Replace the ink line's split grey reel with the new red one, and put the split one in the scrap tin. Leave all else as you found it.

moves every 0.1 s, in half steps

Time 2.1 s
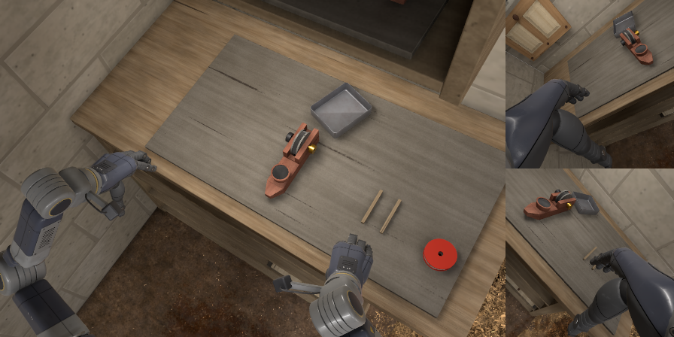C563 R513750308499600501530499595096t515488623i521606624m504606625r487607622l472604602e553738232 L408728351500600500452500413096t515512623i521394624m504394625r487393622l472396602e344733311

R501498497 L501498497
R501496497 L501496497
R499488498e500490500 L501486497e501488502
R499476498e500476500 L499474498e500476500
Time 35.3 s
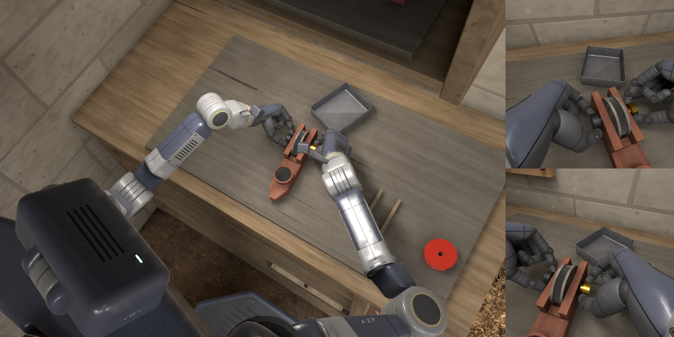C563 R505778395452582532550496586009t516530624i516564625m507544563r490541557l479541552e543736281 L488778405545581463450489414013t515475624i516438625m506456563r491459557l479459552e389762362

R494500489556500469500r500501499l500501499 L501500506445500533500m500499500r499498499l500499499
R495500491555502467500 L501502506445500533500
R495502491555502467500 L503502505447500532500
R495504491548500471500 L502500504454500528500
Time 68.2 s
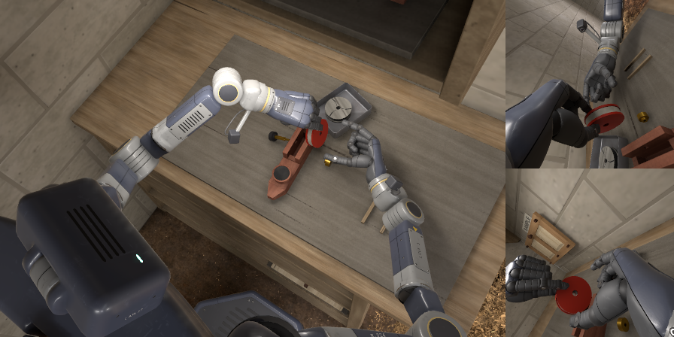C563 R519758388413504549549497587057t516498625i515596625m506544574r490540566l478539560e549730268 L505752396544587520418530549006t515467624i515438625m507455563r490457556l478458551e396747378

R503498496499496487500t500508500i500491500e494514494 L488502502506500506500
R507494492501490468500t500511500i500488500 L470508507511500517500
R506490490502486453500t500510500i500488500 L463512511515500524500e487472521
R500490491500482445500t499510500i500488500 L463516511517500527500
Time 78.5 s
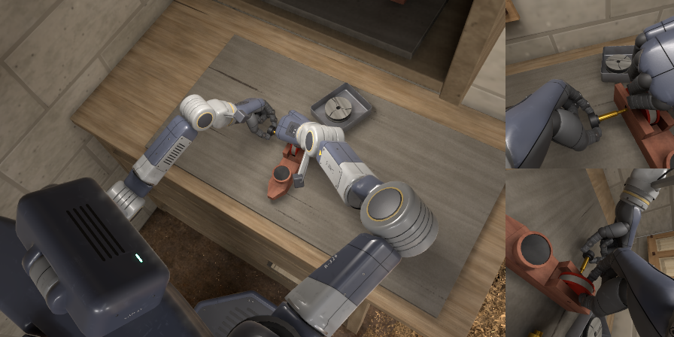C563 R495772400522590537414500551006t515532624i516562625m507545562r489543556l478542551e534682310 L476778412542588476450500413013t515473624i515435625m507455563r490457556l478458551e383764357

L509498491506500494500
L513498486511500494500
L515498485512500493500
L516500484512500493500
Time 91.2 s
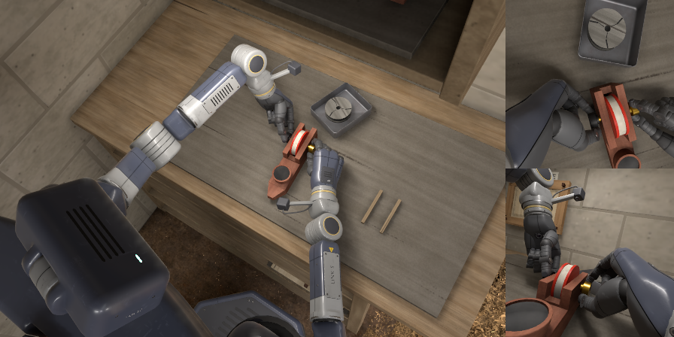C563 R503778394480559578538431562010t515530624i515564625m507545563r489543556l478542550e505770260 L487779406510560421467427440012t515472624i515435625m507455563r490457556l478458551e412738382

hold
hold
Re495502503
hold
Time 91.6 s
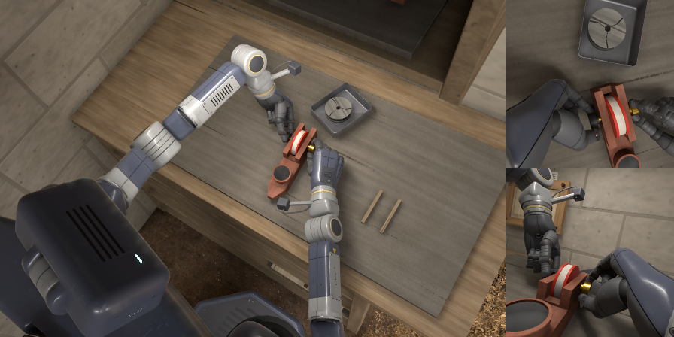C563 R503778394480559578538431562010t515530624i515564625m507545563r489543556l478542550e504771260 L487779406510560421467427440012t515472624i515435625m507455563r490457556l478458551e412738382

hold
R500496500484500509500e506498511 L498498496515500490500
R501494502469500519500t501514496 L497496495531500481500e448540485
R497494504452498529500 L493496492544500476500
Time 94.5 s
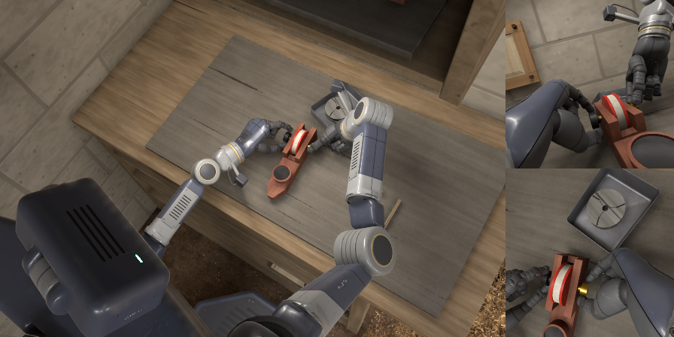C563 R505778396421558480537571560014t516527624i515567625m507545563r489543556l478542550e524732312 L486778405572565525463566434017t516476624i517431626m507455563r490457556l478458551e391774316

R497496495520500487500m500498507r500499504l500499503 L497498499480500509500t499504500m500501507r500501504l500501503
R496496493523500487500t499496500m500498507r500498507l501498506 L500496500477500508500m500502507r500502507l501502506
R496496493533498482500m500499507l500499503e519538446 L500498504463502516500m499500506l501501504
R495496491545498473500m500500505r500500504 L500496509449502523500m499500504r500500504l500500503
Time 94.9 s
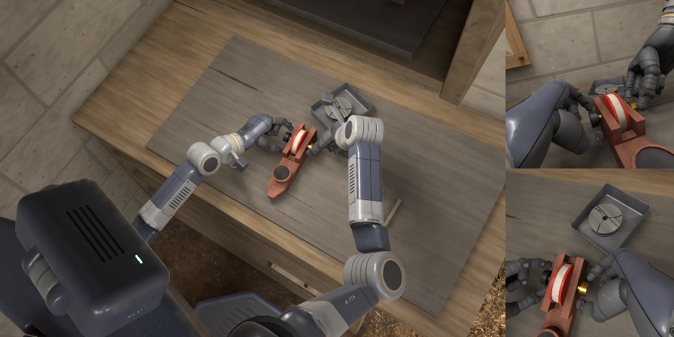C563 R505778395431572495545548575020t515522624i515572625m507543571r490541562l478540556e529740301 L486779405564577505456542421023t516479624i516426626m506457571r490459562l478460557e385774329

R494496489555500467500m500500502r500500502l500500502 L501494511442500527500m500499503r500500502l500500502
R493494488563500465500m500501502r500500502 L503496510435500531500m500500502r500500502
R492494489567498463500 L503496510430502534500
R490496490567498461500r500500502l501500502e449574407 L503498510430504534500m500500501r500500502l501500501
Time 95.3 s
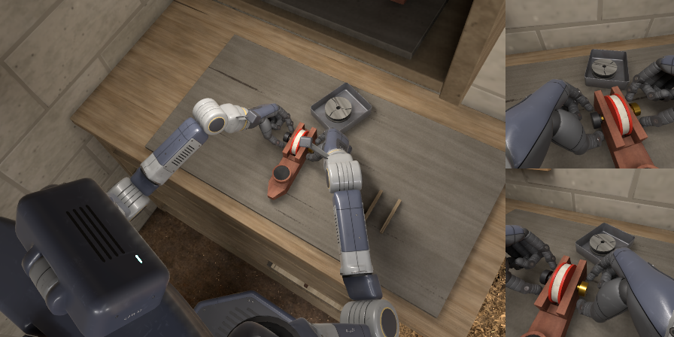C563 R505778395453582533551495586021t515521624i515572625m507544574r490541565l478540558e525756282 L486778406544582464451488414023t516480624i516426626m506457574r490459565l478460558e386763359

R489500488567498461500t500505500i500495500r500499502l501499502 L505500509431504536500t499496500i499506499r500501502l501501501
R489502488567498461500 L506502506432502538500
R492502490564500463500i500495500 L505502504438502536500t500496500
R493504492553500468500t500504500i500495500 L503502505448500531500t500497500i500504500
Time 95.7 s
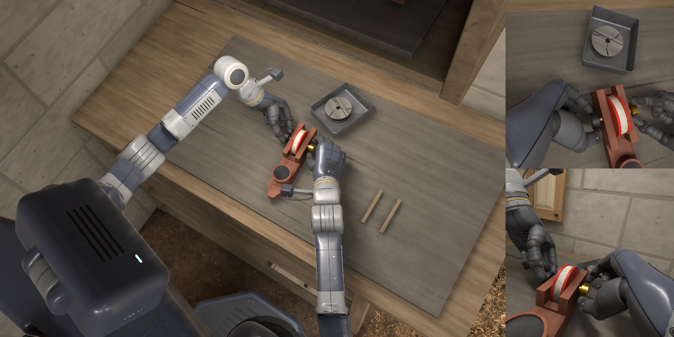C563 R503777394474567570541442570014t515526624i515567626m507544574r490540567l479539559e509769264 L487778406523563426460437434016t515475624i515432625m506457574r490460566l479461559e400746378

R494506494537500480500t500504500i500495500 L502502504464500522500t500497500
Rt500504500i500494500 Lt500497500i500503500
R499500498504500498500t500501499i500497499 Lt500496500i500504500
Rt500506498i501492497m500500499r500500498l500500499 L496500497t501496499r500500499
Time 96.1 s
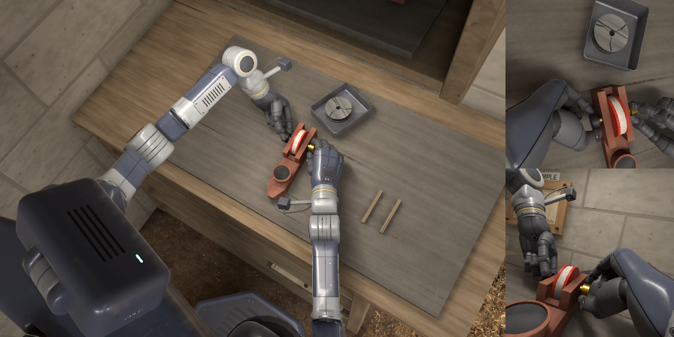C563 R503777394479560577537432563011t515528624i515564626m507544574r490540567l479539559e505771260 L487778407519556419465427441013t515474624i515434625m506457574r490460566l479461559e407740382

R500500500491500505500t501512497i502488496m500500497r500500497l501500497 L496500497509500495500t501491498i501509498m500500497r500500497l500499498
R503498501480500513500t501514497i502486496 L498498496521500488500t501487497i502513496l501500497
R504496503466500521500m500500497r500500497l501501497 L497498495535500481500t501487497m500500497r500500497l501500497
R505498504453500526500t501513496m500500497r500500497e552474545 L493496492546500472500t501485496i502514496m500500497r500500497l501499498e436554462
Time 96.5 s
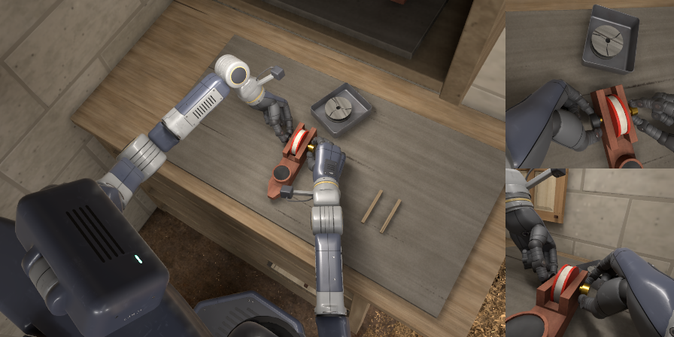C563 R503777394471571565544450575009t515529624i515562625m507544571r490540563l479540556e508770263 L487778406526568431458444429012t516473624i515436625m506456571r490460563l479461556e401745379

R504498507444500531500m500500497r500500497l500500498 L493496492553500468500i502513496m500500497r500500497l501499498
R506500506443500534500m500500497r500500497l500500498 L494498489557500466500t500485496m500500497r500500497l500500498
R506502506443500534500 L494498489557498466500m500500497r500500497l500500498
R506504506442500532500m500500497r500501497l500501498 L494500489557498466500
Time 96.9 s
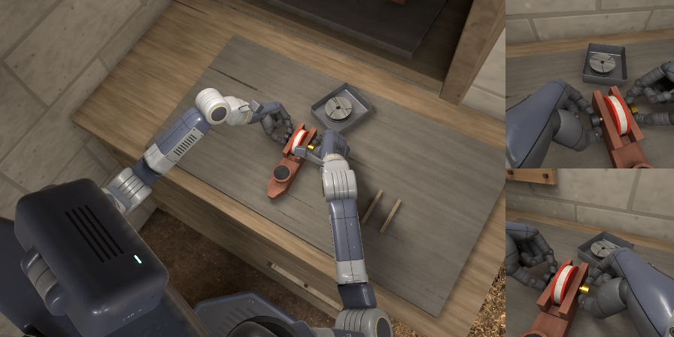C563 R504777395451581531550497586009t516529624i515562625m507544567r490540560l479540554e523759278 L486778406546581464450490414012t516473624i516435625m507456567r490460559l479460554e388760364

R505504504442500532500 L494502489557500466500m500500497r500499497l500499498
R505506504440500533500m500500497r500501498l500501498e531428586 L494502489557500466500e481552383
R502506504444500531500 L495502491555500467500
R502506504451500527500m500501498r500501498l500501499 L495504491550500470500m500499498r500499499l500499499
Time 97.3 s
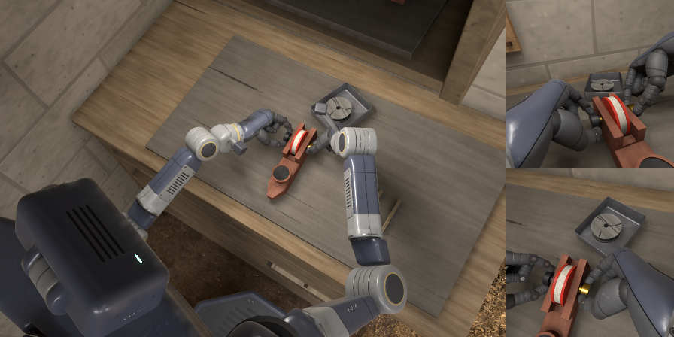C563 R504778396434575501547539579009t516529624i515563625m507544564r490541558l478541552e529744296 L486778405563577494452533419012t515472624i516435625m507456565r490459557l478459552e384771339

R501506502456498524500 L495504491545500473500e502516417
R500506500464498522500 L496504493536500478500
R500504500470500516500r500502499 L496502497529500482500r500499499
R499504498475500513500t500511497i502488496r500501500 L498502496526498486500t501488497i501512497
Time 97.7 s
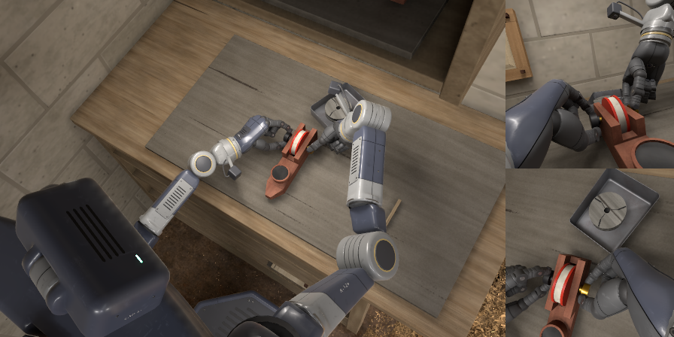C563 R504778396423561481537567564009t516530624i515562625m507545563r490542556l478542551e526734309 L486778405575564513460561432012t514473624i516435625m507455563r490458557l478458551e385774324

R499502498484500509500t500504499i501495499 L496502497518498490500t501495499i501505499
R498502496493500504500t500499500i500501500r500499500 L496500497509500495500t501500500i500499500r500501500
Rt500498500i500502500r500499500 Lt501502500i500498500
R498500496502500499500t500497500i500503500 L498500496498500501500t501503500i500497500
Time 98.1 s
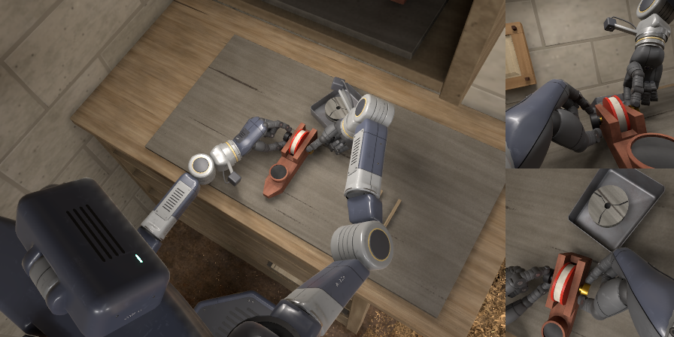C563 R504778396420555477534574558012t516528624i515565625m507545563r490542556l478542551e523730314 L486778405578559519464569437015t515475624i515433625m507455563r490459556l478458551e388774320

R500500496510500492500t500496500i500504500 L501500497491502505500t500504500i500496500
R502498495518500488500t500494500i500508500m500499504r500499504l501498502 L501498497483502511500t500504500i500494500m500501504r500501502l500501503
R500496496523500487500t500496500i500506500m499498507l501497503 L500496500478500514500t500503500m500500506r500501506
R499496494526500486500m499498507r499501505l500498505 L500496500474500514500m500500506r500501505
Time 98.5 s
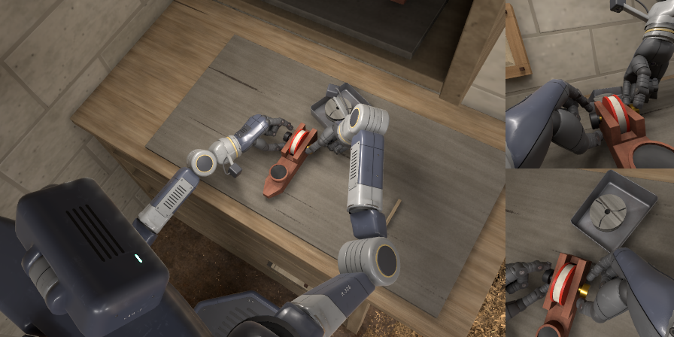C563 R504778396425565485540562568020t516523624i515572625m506543568r490541560l479539554e526736307 L486778405573568510458556429022t515479624i515427625m507456568r491460560l478459554e384774326

R498496492536500478500m499500506r500500505e520540441 L501496502463500520500m500500506l501502503e507494553
R498496492545500473500m500501504r500499504l500500503e518548429 L499496507454500528500m500501505r500500502l501502503
R497496490553500471500m500500502r500499503 L502496508447498532500r500500502l501501503e504472612
R494496489560500465500m500500502r500500502l501500502 L501498511440498535500r500500502
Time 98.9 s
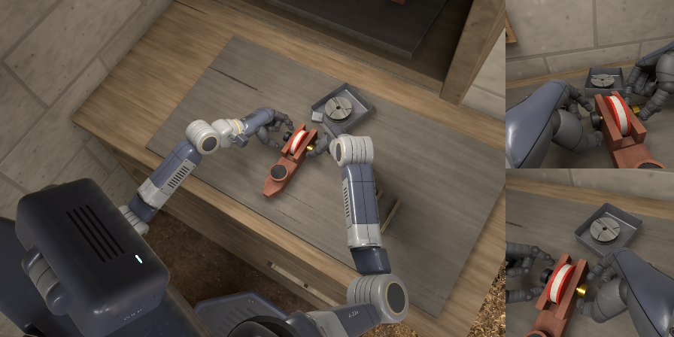C563 R505778395441580512549524584021t516522624i515572626m506543573r490540565l478539557e530747292 L486778406557580483450517415022t515479624i515427625m507457573r491460563l479461557e385770343

R492496489566500462500r500500502 L505498509434500538500m500500501r500500502l500500502
R491496487567498461500l501500502 L505500509434500541500r500500502
R491498487567498461500t500504501i500495500l500500501 L504502507434500541500t500495500i499505500l500500502
R492502489567500461500 L506502506433500539500
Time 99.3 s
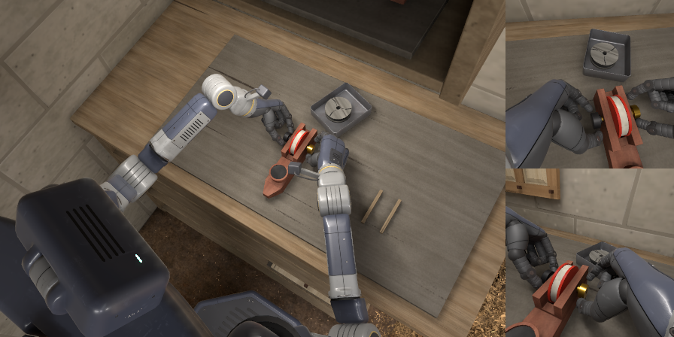C563 R504778394462579548548473583020t516523624i515572626m506543574r490540566l479539559e518764271 L486779407535577447452466419021t515478624i515428625m507457574r491460565l479461559e393755370

R491504491562500464500t499504500i499495500 L506502506438500536500i500505500
R492506493553500468500t499500500i499495500 L505502504448500531500t500496500i500506500
R497506495539500479500i500494500 L501502502464500522500i500506500
R498502496i501494500 Lt500496500i500503500
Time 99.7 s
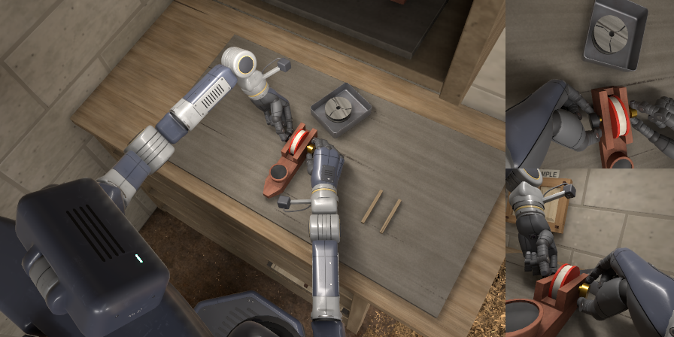C563 R503778394479560577537432563014t515524625i515564626m506543574r490540566l479539559e505771261 L487778407520555419465427441013t515473624i515433626m507457574r491460566l479461560e407741381

Ri501494500 Lt500498500i501505499
Ri500494500 Lt501493498i502510497m500500498r499499498l500499498
R499498498493500504500t500505499i500496499 L498500496509500495500t501488496i502515495m500500497r500500497l501500497
R503498501479500512500t501510498i501492497m500500498r500500498l500501499 L498498496521500488500t501486496i502515495m500500497r500500497l501500497e467522491
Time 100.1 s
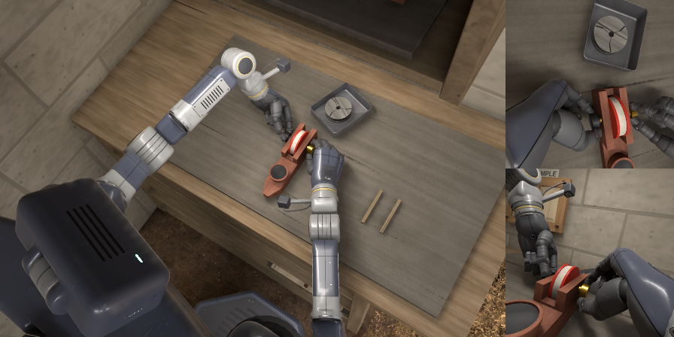C563 R503778394477563575538435566012t515525625i515561626m506543574r490540566l479539559e505771261 L487778407521559422463431438012t515473624i515436625m507457572r490460563l479461557e407741381

R504496503466500521500t501516496i502487495m500500497r500500497l501500497e535486526 L495496496535500481500m500500497r500500497l501500497
R505496504454500528500t501516496i502486495m500500497l501501497 L493496492546500472500t501485496i502514496m500500497r500500497
R506496506447500532500t501516496i502486495m500500497r500500497 L495496491553500468500m500500497r500500497l500500498
R506496506442500532500m500500497r500500497l501501498 L494496489555500467500m500500497r500500497l500500498
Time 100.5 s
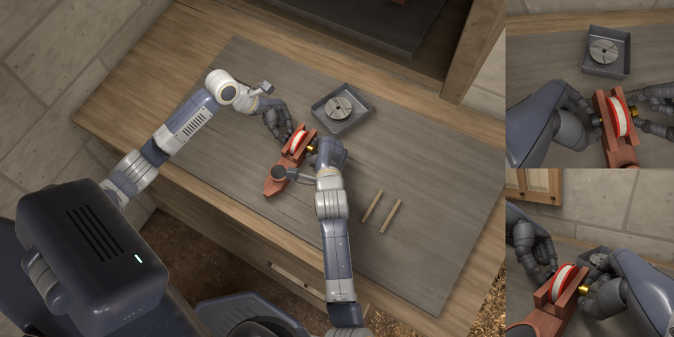C563 R504778395462578549549472583011t515526624i516560625m506544571r490540562l479540556e515765270 L487778406535577447452466419012t515473624i515436625m507457568r490460560l479461555e394753373

R506498506442500532500m500500497r500500497l500500498 L492496490557500466500
R505498504443500534500m500500497r500500497l500500498 L494498489557500466500m500500497r500499498l500499498
R505500504443500534500 L494500489557498466500e470558391
R505500504442500532500m500500497r500501497l500501498 L494500489556500465500t501486497m500500497l500499498
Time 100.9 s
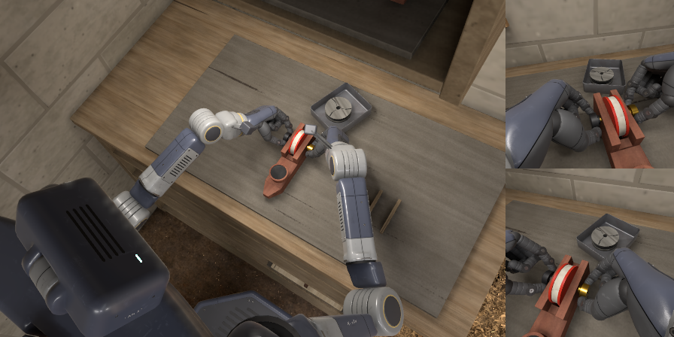C563 R504778395443581518550516585011t515526624i516560625m506544568r490540560l479540554e527752287 L486778406553581477449509414012t515473624i515435625m507457565r491459558l479460553e386767351

R503500505446500530500 L494502489553500468500m500499498r499499499
R502500504454500528500m500500497l500501498 L495502491548500471500
R504502503459498525500m500500497r499501498 L496502493543500474500e502516421
R501502502463498520500 L496502493536498478500t501486496r500499499l500499499e502508442
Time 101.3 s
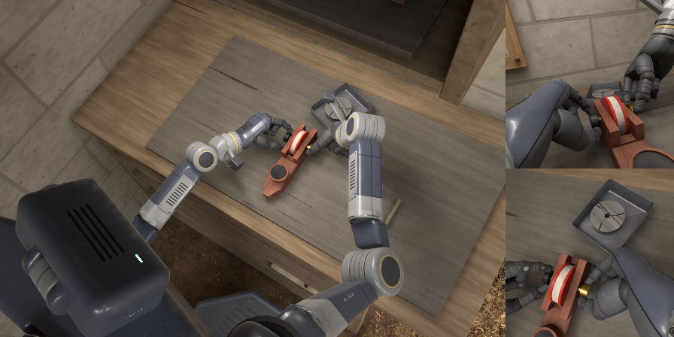C563 R504778396426566487540559570011t514526624i515560625m506544564r490541557l478541552e528739303 L486778405572569508457553427012t515473624i515435625m507456563r490459557l478459551e386773328

R501500502470500516500 L495502496531498481500e506504458
R500500500475500513500t501513497i502487496m500501499r500501499 L495502496526500486500t501488497i502512497l500499500
R499500498484500509500t501505499i501495499m500501500r500501500 L496502497518500492500t501495499i501505499
R501498497493500504500t500499500i500501500m500500501r500499500 L499500498509500495500t500501500i500499500r500501501l500501501
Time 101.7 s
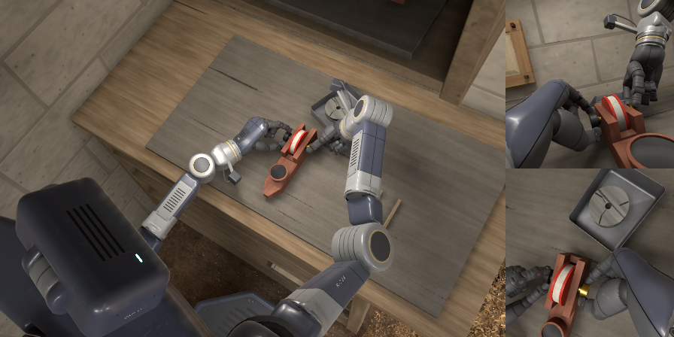C563 R504778396420556477534573559012t515527624i515562626m506545563r490542556l478541551e524731313 L486778405578560519463568437013t515473624i515435626m507456563r490458556l478458551e388774320

R501498497t500498500i500501500m500499501r500499500 L498498496504500498500t500502500i500498500
Rt500496500i500502499 L498498496t500503500i500497500
Rt500495500i500502499 Lt500504500i500496500
Rt500494500i500509499m500499503r500499502l500500502 Lt500505500i500494500m500501504r500500502l501500502
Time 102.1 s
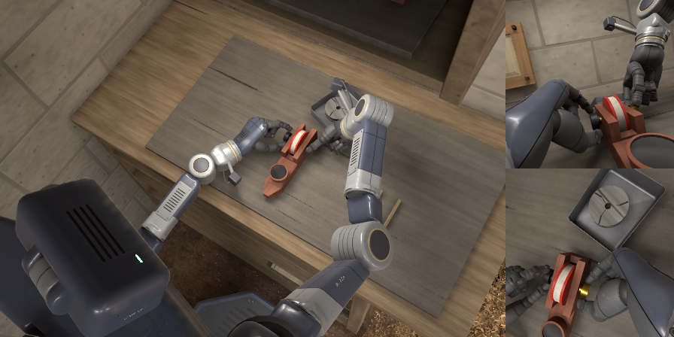C563 R504778396420556477534573559017t515522624i515565625m506544564r490541556l478541551e523730314 L486778405578559519464569437019t515477624i515431626m507456563r490459557l478459552e389774319

Rt500498500i499510500m500499507r500499506l500499503 Lt500503500m500501507r500499504l501501503
Ri500506500m500499507r500499505l501497504 Lm499501507r500501505
Ri500501500m500500506l501498505 Lm499500506r500501503l500501505
Rm500501504r500500502l500500503 Lm499500504r500500502l500501504
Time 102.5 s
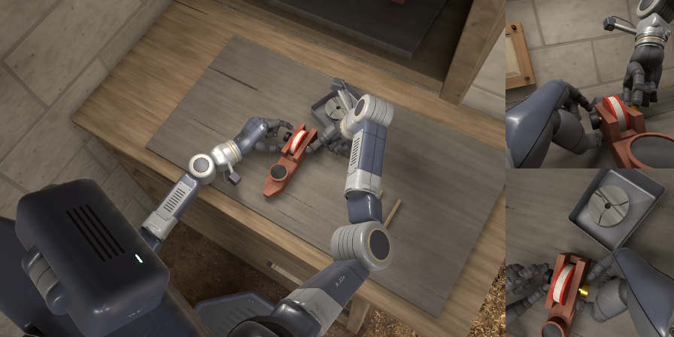C563 R504778396420556477534573559022t515521624i515573625m506543571r490540562l479539556e523730314 L486778405578559519463569437022t515479624i515427626m506457571r490460562l478460555e389774319

Rt500501500r500500502l500501503 Lm500500502r500500502l500500504
R500498496r500500502l500500502 L498498496m500500502r500500502
Rm500500501r500500502 Lr500500502
Rr500500502 Lr500500502
hold
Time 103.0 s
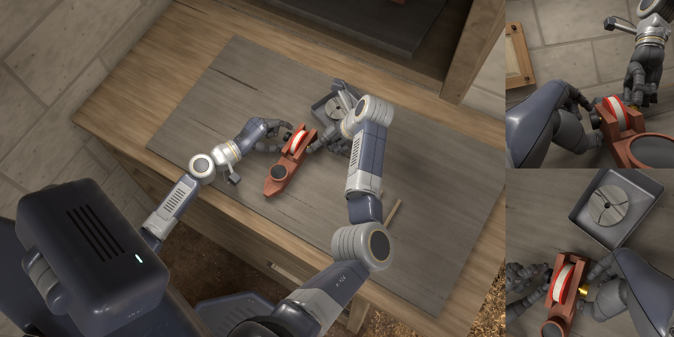C563 R504778395420556477534573559021t515522624i515573625m506543574r490540565l478539559e523731313 L486778405578559519463569437023t515480624i515427626m506457574r490460565l478461559e389774319

Lm500499500
R498498496505500497500 L500498496495502503500
R500498496514502492500 L501498497486502508500
R499496494523502487500e524530457 L500496500478502514500e480496543
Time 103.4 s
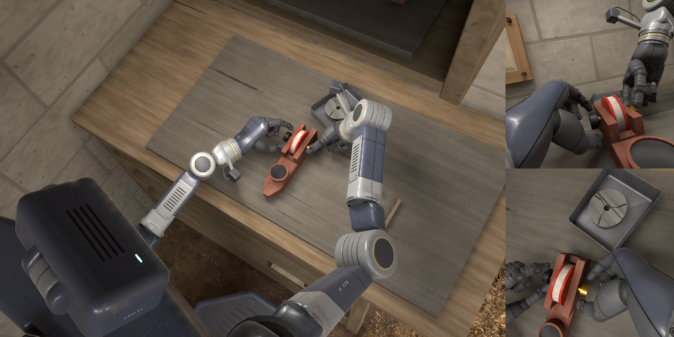C563 R504778395422561482538567563021t515522624i515573625m506543574r490540565l478539559e525733310 L486778405576564514460562433023t515480624i515427626m506456574r490460566l478461559e387774322

R498496492527502483500 L499494503475502516500
R497496490536502478500 L502496504464502522500e495492566
R495496491545504473500 L501498506454502528500e503486588
R495496491552504469500 L503494510448504531500
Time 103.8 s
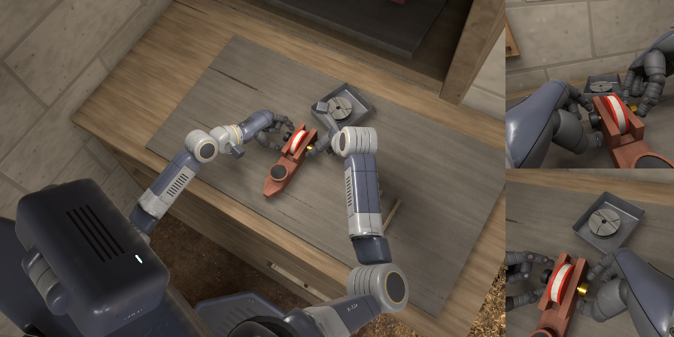C563 R504778395435576504549538578021t515522624i515573625m506543574r490540565l478539559e530743296 L486778405563577491449532420023t515480624i515427626m506456574r490460566l478461559e385772336

R493496488558504464500 L504496511441504537500
R491496487562504459500 L506500511436504542500
R489496488565504457500 L505500509435504545500
R490498490565504457500t500505500i500496500e421576411 L505500509435504545500t500495500i500506500
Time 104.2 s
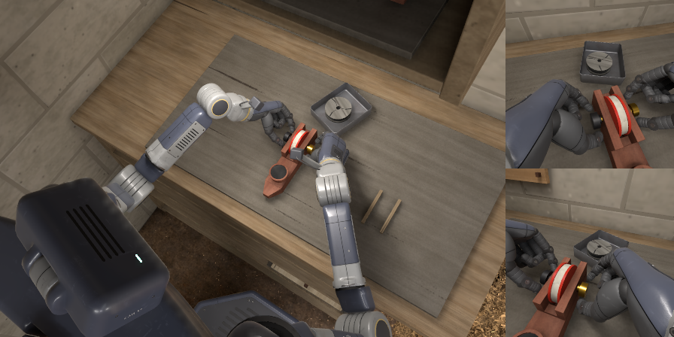C563 R504778394461581544555482581021t515522624i515572625m506543574r490540565l478539559e522760276 L487778407536579451446475420023t515479624i515427626m506456574r490460566l478461559e390759365

R490500490564502458500e404566421 L506500506437502544500
R491502491560500460500i500496500e395554434 L505502504443502541500i500506500
R492504493551500465500t500504500i500496500e402536455 L505504504451502536500t500496500i500506500
R494506494537500473500t500499500i500496500e425522475 L504502503463500527500t500496500i500506500
